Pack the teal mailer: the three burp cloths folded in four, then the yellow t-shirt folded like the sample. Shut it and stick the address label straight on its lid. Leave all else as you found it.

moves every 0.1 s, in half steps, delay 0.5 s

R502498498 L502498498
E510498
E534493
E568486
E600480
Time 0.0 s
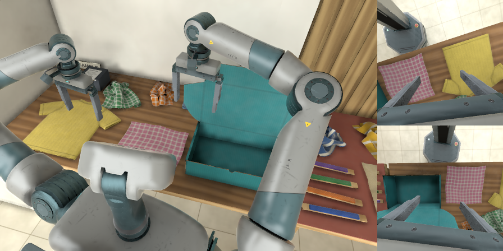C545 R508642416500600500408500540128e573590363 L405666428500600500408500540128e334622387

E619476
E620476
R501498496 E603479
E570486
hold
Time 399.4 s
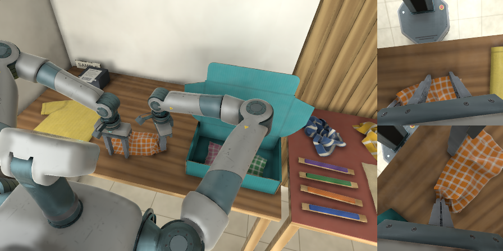C545 R477711425500600501464499593002e554632390 L433711415500600500402500521056e356609424

L500504498500500500497
L500504498498500500490
hold
hold
L500504498500500500493
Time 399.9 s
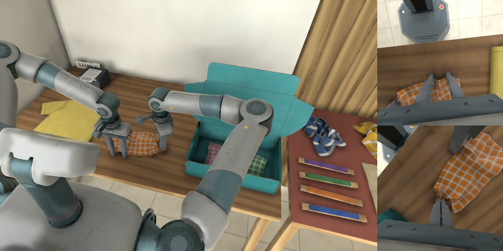C545 R477711425500600501463500593002e554632390 L433711415500600500402500521040e356609424

hold
L500504498500500500492
hold
L501504498498500500497
hold
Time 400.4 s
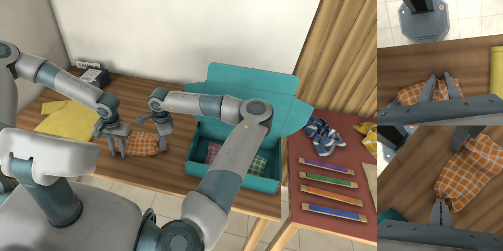C545 R477711425500600500464500593002e554632390 L432711416500600500402500521023e356609424

L501506498500500500493
L500504498500500498493
L500504498500500498495
hold
hold
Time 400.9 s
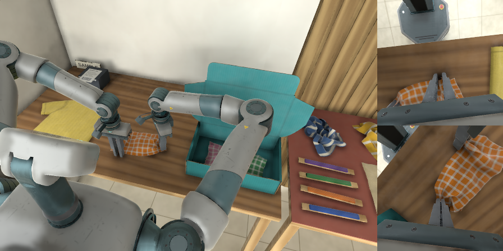C545 R477711425500600501464500593002e554632390 L433711415500600500402500521014e356609424

L500506498
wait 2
R501484496498510500500 L502476501499504502500
R500462492498522500500 L503446505499506502500
R500444490502530500500 L505424511502506501500
R499440488506534501500 L503420514506504499500
R500444490508534500500 L504428516510502498500
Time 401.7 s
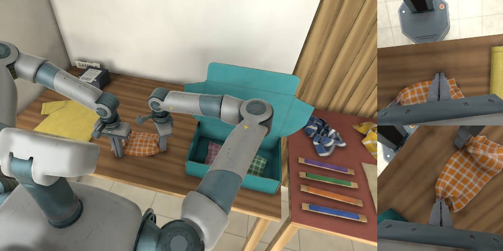C545 R477711425500600501464500593002e554632390 L433711416501600500402501521002e355609424

R500448492508536500500 L505434521510500498500
R502452493508536500500 L506438525510500498500e495466479
R502454493510536500500 L505442530510500500500
R502456491510536500500 L506444532510500498500
R502456491510536500500 L507450535510500498500
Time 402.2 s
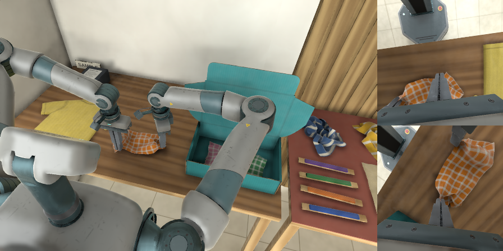C545 R477703424500600502480498598002e554626388 L433700418500600501403500524002e353603421

R502460493508536500500 L506456540510500498500
R503466495508534500500e497466488 L504464540510500498500
R503478497506524501500 L503474528
L501486514
hold
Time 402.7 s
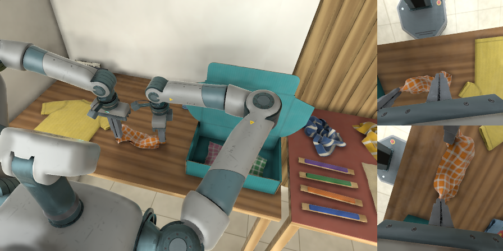C545 R478693423502600509506491599002e555618385 L434688424502600508403500524002e351596416

hold
R500498498
hold
hold
hold
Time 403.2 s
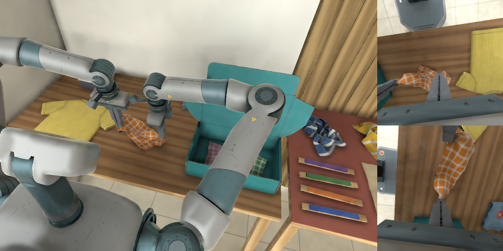C545 R478688422503599513524487596002e555613383 L435682430503599513403500524002e350595415

hold
hold
hold
hold
R500496500 L500494502
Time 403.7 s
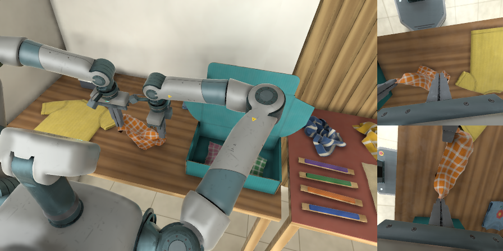C545 R478688422503599513524487596002e555613383 L435682430503599513403500524002e350595415

R499478515502500500500 L500478518502500501500
R499458531504500499500 L499458537504500501500
R499442546506500499500 L498444550506500499500
R500436549508500498500 L499440554508500498500
R500434551508500498500 L499440556508500498500e500488492
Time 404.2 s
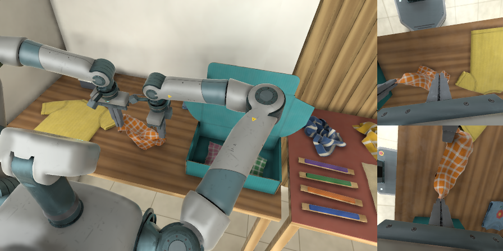C545 R478688422503599513524487596002e555613383 L435682430503599513403500524002e350595415

R502436551508500498500 L501440555508500498500e504486493
R504436550508500498500 L501438553e506486492
R504436550508500498500 L501438553506500499500
R504438550508500498500 L502440551506500499500
R506438550 L502440551508500500500
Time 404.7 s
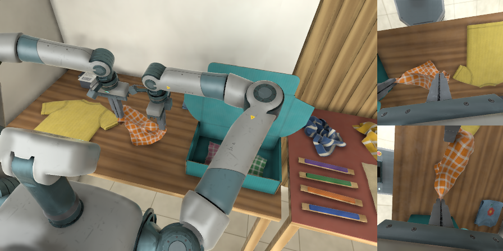C545 R478679430504599516524484596002e552609383 L435673439504599516403500524002e349593414

R506438550506500499500 L504440549
R508438550506500499500 L504438549506500501500
R508440550506500499500 L503440547506500499500
R508440550506500499500 L503440547506500499500
R508440548506500499500 L505442544506500499500e524486498
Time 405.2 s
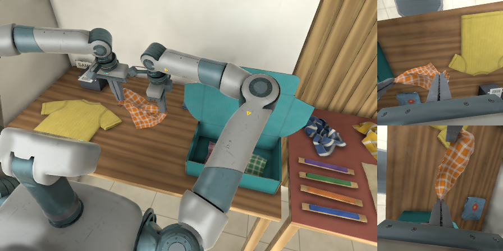C545 R479666441505598520523479595002e547604383 L435661451505598519403500524002e351591412

R509442545506500499500 L506444542506500499500
R508458531 L505460528
L503478514
hold
hold
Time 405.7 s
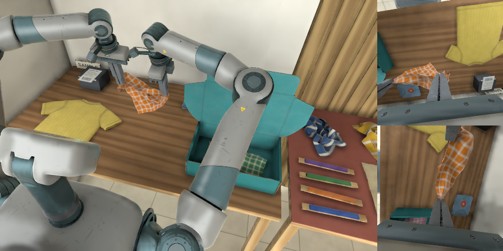C545 R480653452506597523523476594002e541600384 L436648461505597523403500524002e354588412

R500498498
hold
hold
hold
hold
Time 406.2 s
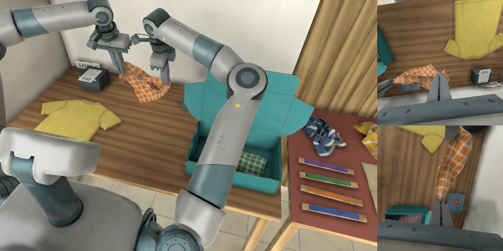C545 R481647457506597525523474594002e539599385 L436642466506597525403500524002e356587411

hold
hold
hold
hold
hold
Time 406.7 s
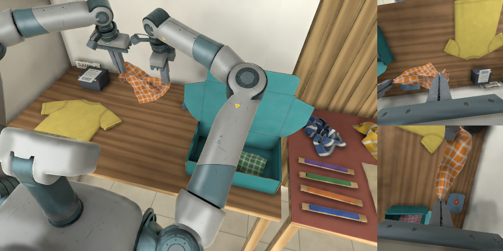C545 R481647457506597525523474594002e539599385 L436642466506597525403500524002e356587411

hold
R501500494 L501500494
R500510473 L497508472498500500500
R496520450498500500500e524500488 L496520450496500501500
R495528429496500501500e533502484 L495526429494500501500
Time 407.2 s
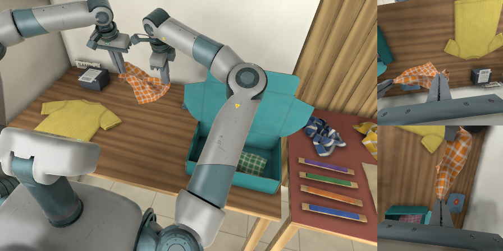C545 R481647457506597525523474594002e539599385 L436642466506597525403500524002e356587411

R493530421495502503500e531502484 L495530423494500501500
R491532420493502504500 L493530421494500501500
R489532422 L492532424494500501500
R490534424492500502500 L490532424492500502500e482500492
R488534425 L487534423492500502500e482498492
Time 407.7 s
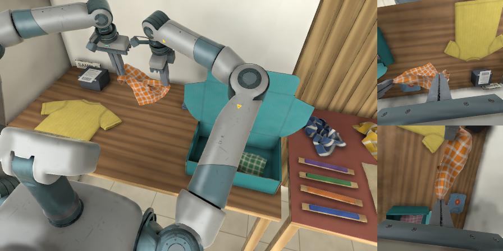C545 R481649453506597525523475594002e542598383 L436644461506597524403500524002e354587411

R485534423492500502500 L487532423492500502500
R485532423492500502500 L485532423492500502500
R482532420492500502500 L482530420492500502500
R481532414490500502500 L481530416490500502500
R478530411490500502500 L480530410490500502500e481500490
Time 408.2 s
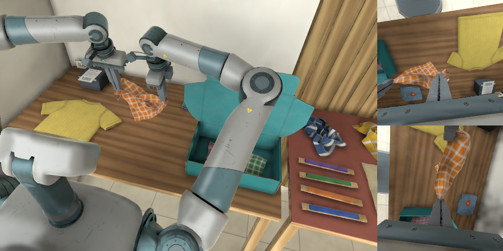C545 R479657437505598521524479595002e548599379 L434651446505598520403500524002e349586408

R479530413490500502500 L480530412490500502500e484500492
R482532426488500503500 L481534424490500502500e487504497
R488538443488500503500 L486538444488500503500e493510506
R495548470488500503500 L493548471488500503500
R501556494488500503500e504536517 L499556494488500503500
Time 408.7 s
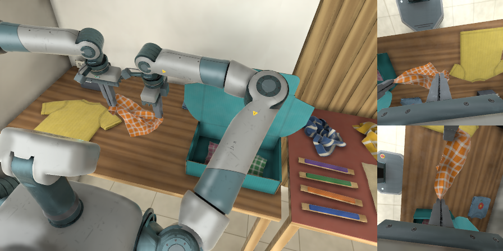C545 R475664420504599516524484596002e551600378 L431658429503599515403500524002e344586406

R504554516490500502500e505538519 L505552513490500502500
R507544527 L507544527
R509534537497500503500 L509534537496500501500
R512530542 L510530541
R513532544498500500500 L513532544498500500500
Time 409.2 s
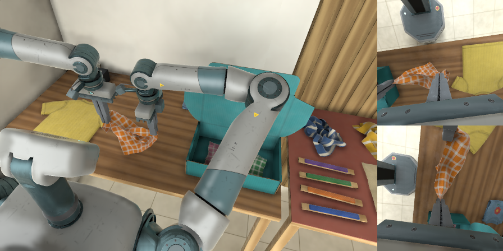C545 R472672408502600508524491597002e552604380 L428667417502600508403500524002e343588407

R513534546498500500500 L513534546498500500500
R511538547496500501500 L513538546
R511538547 L511538547498500500500
R511540547496500501500 L511540547498500500500
R513540546 L511542547496500501500e525530525
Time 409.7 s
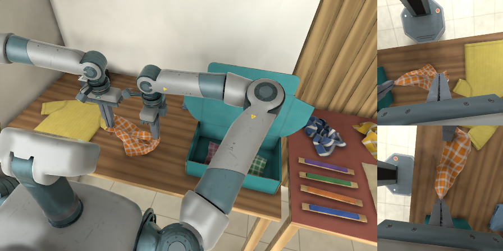C545 R474681415500600504524496597002e553611383 L429676424501600503403500524002e346594413

R513544546 L511542547
R511546547 L511544547
R511548547e490532517 L513544546
R512548549 L513546546
R513546546 L511546547
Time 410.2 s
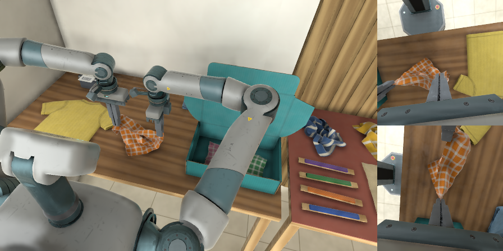C545 R476689425500600501524499597002e552618387 L432684434500600501403500524002e350601419

R513542544 L511546545
R510536543 L510544541
R510532539 L511542538
R509526537 L509540537
R510522533 L508536533
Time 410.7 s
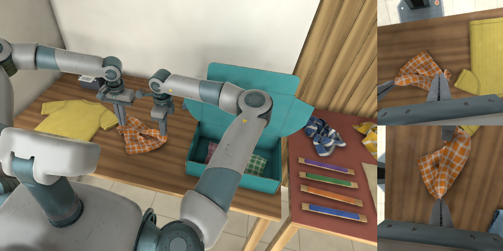C545 R479700436500600500524500597002e550625390 L434694444500600499403500524002e355607423

R507514521 L506526523
hold
R500500502
hold
hold
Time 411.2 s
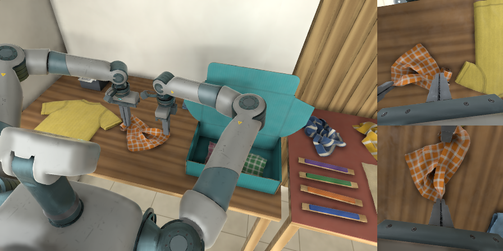C545 R481707445500600500524500597002e548630393 L436704453500600499403500524002e359614427

hold
hold
L501498498500500500515
L501496496500500500532
hold
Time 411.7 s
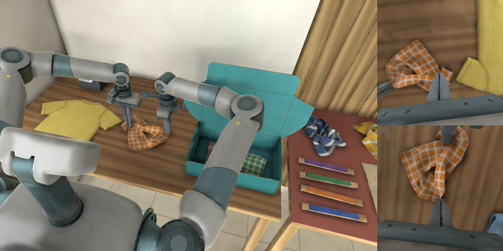C545 R482709447500600501524499597002e547631393 L437706455500600500403500524002e360615428

L501492494500502500505e504494499
L499480488500508500500
L499464478500516500506
L496452468500522500500
L496450460500526500500
L500460459500530500500
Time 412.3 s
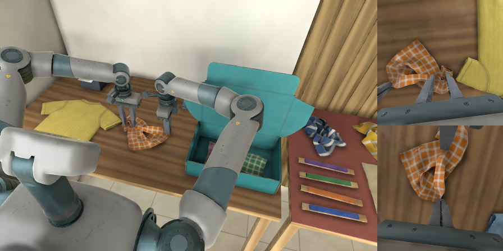C545 R482709447500600501524499597002e547631393 L437706455500600500403500524040e360615428

L505478460500534500500
L507488461500538500500e501496498
L511494462500540500500e506498501
L515494461500540500500e509498502
L517496461500540500500e514504505
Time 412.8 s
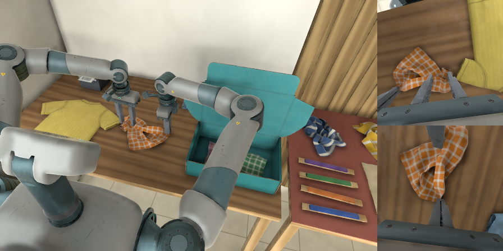C545 R481709447500600501524499597002e547631393 L437698450500600500407500536046e357610425

L518496463500540500500e514504505
L518498465500540500500e516508506
L519496467500540500500e516502504
L519498467500540500500
L517502469500538500500
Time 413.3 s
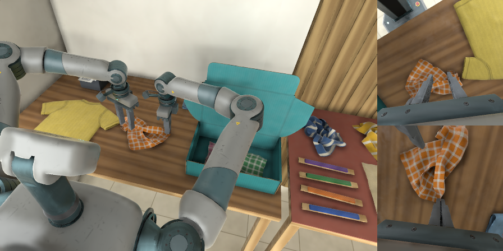C545 R482708447500600501524499597002e547631393 L439696442500600500420500560046e358609425

L515508470500538500500
L514516474500536500500
L512522474500536500500
L513528476500536500500
L511530479500534500500
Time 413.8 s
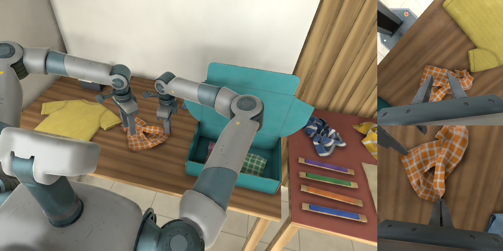C545 R482709447500600501524499597002e547631393 L442696435500600500441500581046e360610426

L508522484500524500500
hold
L501502496
hold
hold
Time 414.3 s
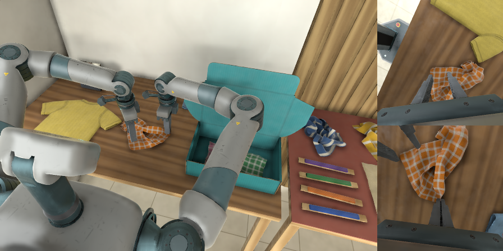C545 R482709447500600501524499597002e547631393 L445700430500600500465500594046e363613428

L500512500
L500526502
L500536502
L500536502e506522509
L500526500e505512505
hold
